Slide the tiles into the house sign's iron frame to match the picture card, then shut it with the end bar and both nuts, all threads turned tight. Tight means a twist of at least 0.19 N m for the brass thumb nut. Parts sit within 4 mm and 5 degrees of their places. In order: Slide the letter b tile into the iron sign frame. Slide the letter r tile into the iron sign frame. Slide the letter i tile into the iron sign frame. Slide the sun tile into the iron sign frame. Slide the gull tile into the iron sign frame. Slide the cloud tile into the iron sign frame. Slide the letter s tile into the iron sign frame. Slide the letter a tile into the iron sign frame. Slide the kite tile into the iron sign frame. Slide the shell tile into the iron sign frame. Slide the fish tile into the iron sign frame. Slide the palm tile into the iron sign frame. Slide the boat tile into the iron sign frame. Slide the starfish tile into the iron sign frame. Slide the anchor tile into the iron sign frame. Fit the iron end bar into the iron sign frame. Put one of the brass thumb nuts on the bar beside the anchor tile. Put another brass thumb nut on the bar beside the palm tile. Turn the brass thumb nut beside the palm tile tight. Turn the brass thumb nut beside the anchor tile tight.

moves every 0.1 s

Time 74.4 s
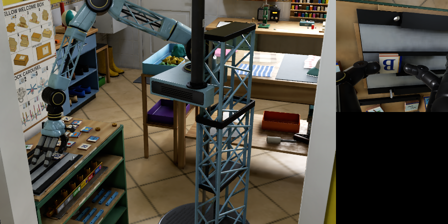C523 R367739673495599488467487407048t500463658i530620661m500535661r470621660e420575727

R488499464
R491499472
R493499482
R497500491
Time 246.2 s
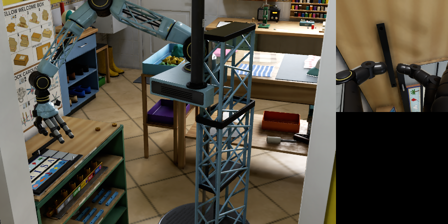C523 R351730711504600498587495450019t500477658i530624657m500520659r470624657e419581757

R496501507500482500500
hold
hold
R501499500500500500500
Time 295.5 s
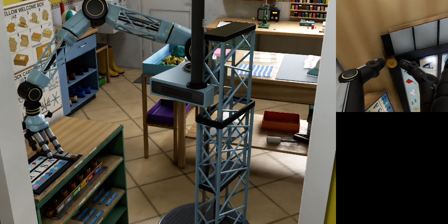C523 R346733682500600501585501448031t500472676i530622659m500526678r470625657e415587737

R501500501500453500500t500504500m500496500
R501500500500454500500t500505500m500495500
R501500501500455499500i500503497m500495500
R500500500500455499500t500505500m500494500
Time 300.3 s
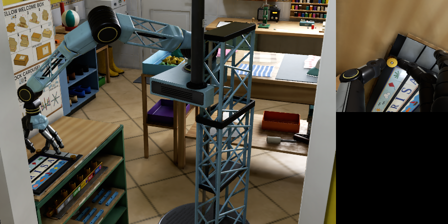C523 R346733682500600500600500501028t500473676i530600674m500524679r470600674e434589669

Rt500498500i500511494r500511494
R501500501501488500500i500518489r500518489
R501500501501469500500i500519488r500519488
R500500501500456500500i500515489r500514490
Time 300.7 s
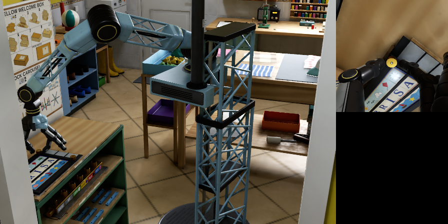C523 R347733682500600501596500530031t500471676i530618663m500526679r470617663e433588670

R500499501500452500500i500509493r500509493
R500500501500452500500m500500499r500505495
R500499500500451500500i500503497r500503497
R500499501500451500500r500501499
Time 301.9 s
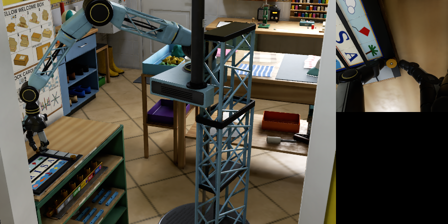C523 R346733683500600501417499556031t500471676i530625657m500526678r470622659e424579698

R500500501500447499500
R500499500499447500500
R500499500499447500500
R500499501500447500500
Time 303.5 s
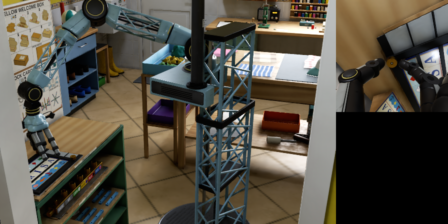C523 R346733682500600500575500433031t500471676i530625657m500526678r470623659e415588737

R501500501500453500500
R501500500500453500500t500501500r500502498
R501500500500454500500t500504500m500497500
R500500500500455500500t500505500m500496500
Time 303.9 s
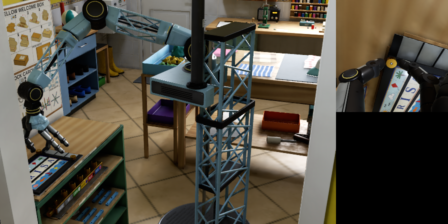C523 R346733682500600500600500497028t500473676i530625657m500525678r470622660e413592745

R501500500500455500500t500505500e496523527
R501501500500454500500t500505500m500496500e495541542
R500501502500454500500t500501500m500496500e497552548
R500501502500478500500m500496501e499528524
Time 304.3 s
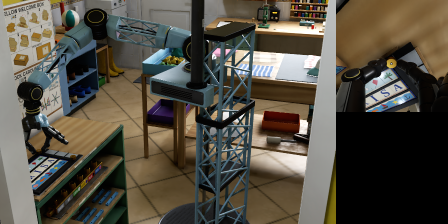C523 R346733683500600500581500558022t500476676i530625657m500521678r470622660e412607760

R501501499500514500500m500499500e501485488
R502500498500538500500t500505499i500499501m500497499r500502498e502457461
R500499499500546500500t500507498i500493506m500494497r500498501e504456455
R499498500500546500500r500495504
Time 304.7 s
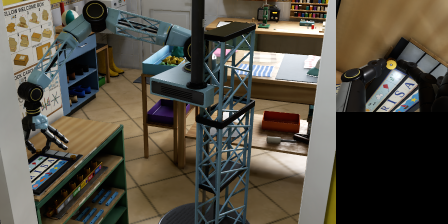C523 R346733683500600501600500509024t500476676i530622660m500523679r470618663e413596749

R500498498500546500500i500492506r500494505
R500498495499547501500i500492506r500496503
R499498491499548501500i500492506
R497498488499548501500i500492505m500490497r500498501
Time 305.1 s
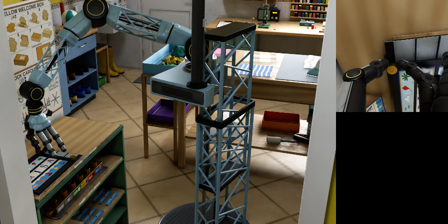C523 R348733685500600501583500444015t500481675i530612667m500520677r470612667e414589742

R494498486499548501500i500492505m500491497r500498501
R497501494500549500500t500502499i500492505r500496502
R499500498499549501500i500492505r500495503
R500501500499549500500m500495499r500494503
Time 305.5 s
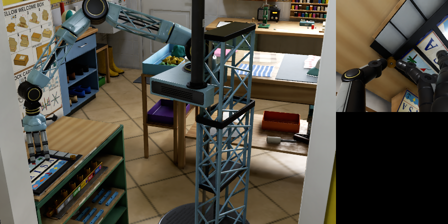C523 R346733682499600500526500403018t500477675i530603673m500519677r470608670e415585732

R500501500500549500500r500494503
R499501501500549500500
R500501501500550500500t500506499r500496502
R500501502500551500500
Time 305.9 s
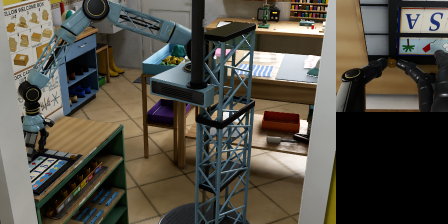C523 R346733682500600500454500411018t500478675i530601674m500520678r470602673e417582723

R500500501500551500500
R500501501500550500500
R500501501500551500500
R500501502500552500500
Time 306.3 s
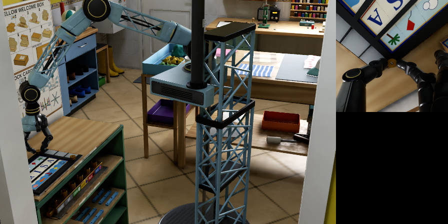C523 R346733682500600500406500467018t500479676i530601674m500520678r470601673e420579713

R500501502500553500500
R500501502500553500500
R500501502500553500500
R501501502501553500500
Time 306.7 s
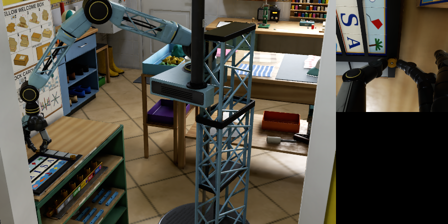C523 R346733682500600499410500544018t500478676i530601674m500520678r470601673e422579703

R501501502501553500500
R501501502500553500500
R501501502500552500500
R501501502500551500500
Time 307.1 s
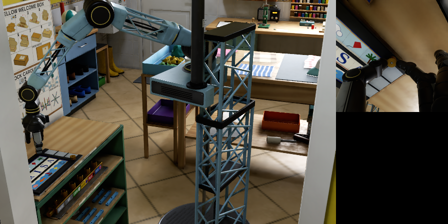C523 R346733682500600499467501594018t500478676i530601674m500519678r470601673e425580693

R501501501501551500500
R502501501501551500500
R502501501500550500500
R501501501500549500500
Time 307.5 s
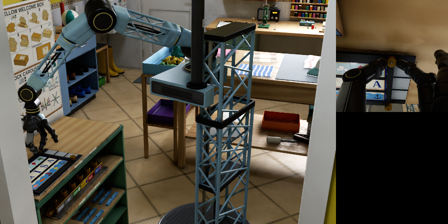C523 R346733682500600499540501591018t500478676i530601674m500519678r470601673e428582683

R501501501500549500500
R501501500501549500500
R501501500501549500500t500504499m500496499
R501501500500548500500t500501500m500499500
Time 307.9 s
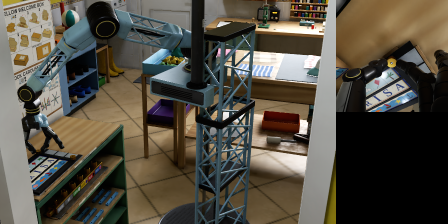C523 R346733682499600500591500541019t500478676i530601674m500520678r470601673e432586674

R501501500500547500500t500499500m500500499
R501501500500536500500m500501500
R501501500500517500500t500499500
R501500501500504500500t500499500m500501500
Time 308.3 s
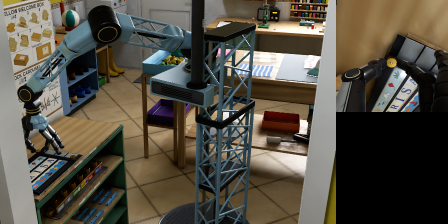C523 R346733682499600500600501500022t500476676i530601674m500521678r470601673e434589669

Rt500497500m500503500
Rt500495500i500508495m500505500r500508496
Rt500495499i500516490r500514491
R500500500500499500500t500497499i500516489r500516490
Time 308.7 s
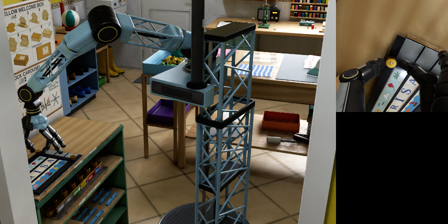C523 R347733682499600500600501501031t500471676i530611668m500525678r470610668e434588669

R500500500500484500500t500499499i500515489r500515489
R500500500500466500500i500510492r500511492
R500499501500455500500t500501500i500508494r500507494e494492515
R500499501500452500500r500504496
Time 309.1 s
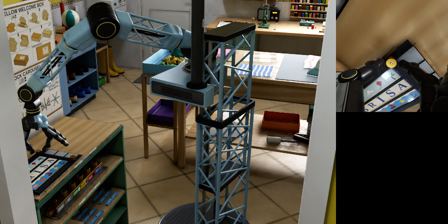C523 R346733683499600500587500549031t500471676i530624658m500526678r470623659e432586673

R501500500500451500500r500502498
R500499500500451500500
R500499501500451500500
R500500501500451499500
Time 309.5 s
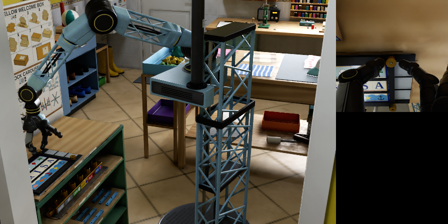C523 R346733682500600500532500595031t500472676i530624657m500526678r470625657e429582682

R500500501500451500500
R500499501500450500500
R501499500500449500500
R500500500500449500500
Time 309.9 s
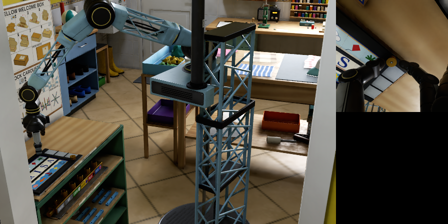C523 R346733682500600500458500591031t500472676i530624657m500526678r470625657e426580691

R499500500500449500500
R500500500500448500500
R500499500500447499500
R500500501500447499500
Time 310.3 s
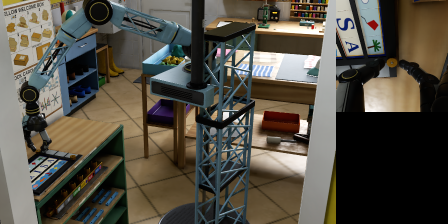C523 R346733682500600500406500535031t500472676i530624657m500526678r470625657e423579701

R500500501500447500500
R500500500500447500500
R500499500500447500500
R500500500500448499500
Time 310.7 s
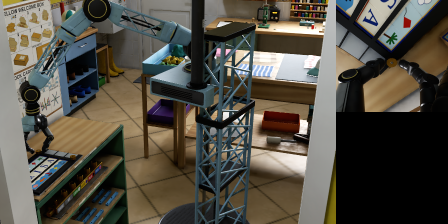C523 R346733682499600500409500458031t500472676i530624657m500526678r470625657e420579712

R501500500500449499500
R501500500500450500500
R501500500500450500500
R501500500500450500500
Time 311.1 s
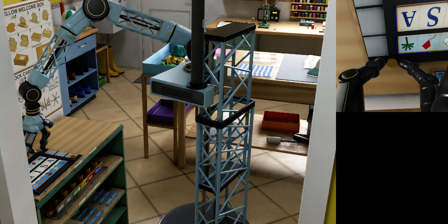C523 R346733682499600501463500407031t500472676i530624657m500526678r470625657e418581721

R500500500500451499500
R500500500500451499500
R500500500500451500500
R501500500500452500500
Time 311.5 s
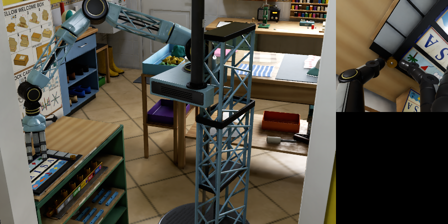C523 R346733682500600500534501406031t500472676i530624657m500526678r470625657e416585731

R501500501500453500500
R501500500500453500500
R501500500500453500500
R501500500500453500500
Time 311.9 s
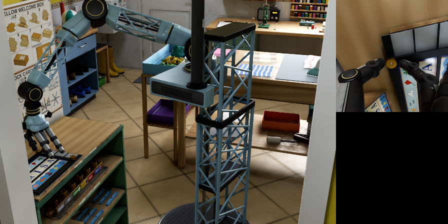C523 R346733682499600501587501451031t500472676i530624657m500526678r470625657e414589739

R500500500500454500500t500501500m500498500
R500500501500454499500t500504500m500495500
R500500501500455499500t500505500e497515520
R501500501500455500500m500495500e496527533
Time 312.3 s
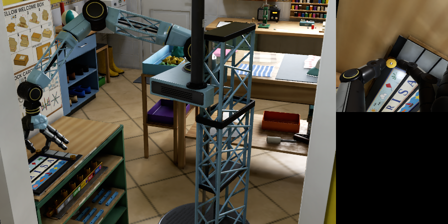C523 R346733682500600501599500517024t500475676i530624657m500522678r470625657e413594746

R502501500500454500500t500505500m500495500e496542544
R501501501500456500500t500499500m500495500e497551545
R500501500499484500500m500495500e499520517
R501501499499520500500t500502499m500499499e501477481
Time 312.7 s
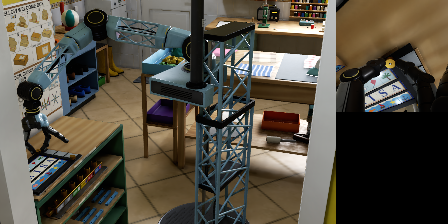C523 R346733683500600500585500553021t500474676i530624657m500518679r470625657e412608761

R502500498500541500500t500506498i500499501m500496498r500498502e503453457
R500499499500546500500t500508498i500494505m500493497r500493506e504459457
R499498500500546500500t500507498i500492507r500493506
R500498497500547500500i500492507m500490497r500492506
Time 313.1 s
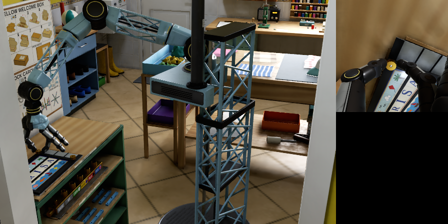C523 R346733684500600501599500489021t500477675i530619662m500522679r470619662e413593746

R500499495500547500500i500492506r500492506
R499499491499547501500r500492506
R496499488499548502500i500495503r500492505
R494499486498549502500t500501500i500495504r500492505
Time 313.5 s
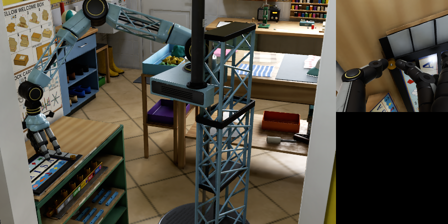C523 R347733682500600501570501428016t500479675i530611668m500518678r470609669e415588738

R497501496499549501500i500494504r500493504
R498502501499549500500i500494504r500492504
R499502501500549500500t500504499i500499501m500494498
R500502501500549500500i500499500
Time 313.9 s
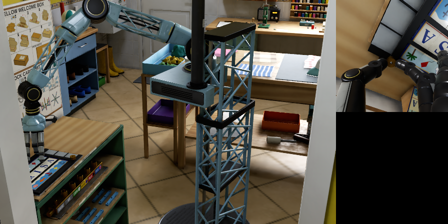C523 R346732682499600500505500400016t500478675i530607671m500518678r470601673e416584729

R500502502500550500500
R500502502500550500500t500504499i500501499r500499501
R500502502500551500500i500498501
R500502502500551500500i500496502
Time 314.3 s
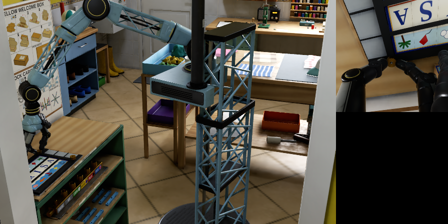C523 R346732682499600500436500423016t500479675i530606671m500518678r470600674e418580719

R501502502500551500500
R501502502500552500500
R501502502500553500500i500497501
R501502502500553500500
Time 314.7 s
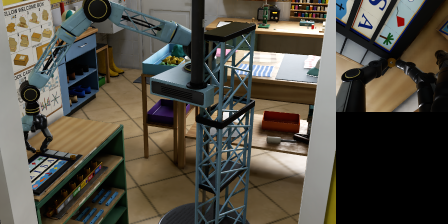C523 R346732682499600500401499490016t500479675i530601673m500518678r470600674e421579710

R501502502500553500500
R502502502500554500500
R502502502500554500500
R502502501500554500500
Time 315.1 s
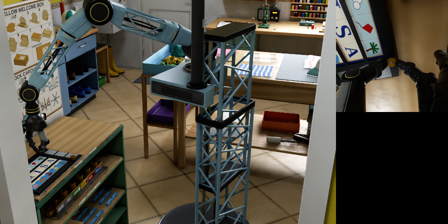C523 R346732682499600500423499564016t500478675i530600674m500517678r470600674e424579699

R502502501500553500500
R502502501500552500500
R502502501500551500500
R502502500500551500500
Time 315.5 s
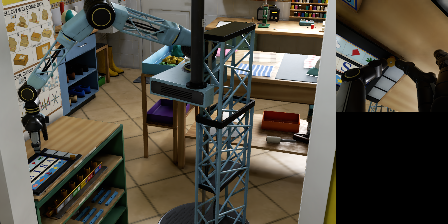C523 R346732683499600500489500599016t500478675i530600674m500517678r470600674e427580689

R502502500500551500500
R502502500500550500500
R501502500500549500500
R501502500500549500500
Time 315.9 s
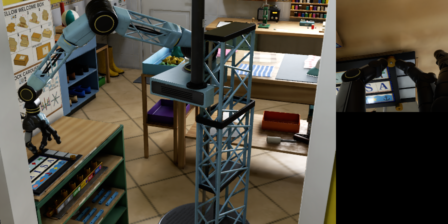C523 R346732683499600500559500581016t500478675i530600674m500517678r470600674e430583680

R501502500500549500500
R501502500500549500500t500503499m500496499
R501502500500548500500t500501500m500499500
R501502499499547499500t500499500m500501500
